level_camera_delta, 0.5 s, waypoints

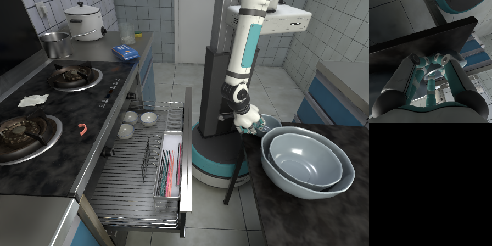R 304 568 618, 51 85 15, 78 -53 34, 16, tips 0 -8 145, 11 -2 147, 10 17 147, -9 17 148, -9 -1 151. Camera 906, 2 66 75, 100 -2 0

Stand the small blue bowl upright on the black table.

R500499500500500500520t500479500i518496501m506505499r492505499l479498499
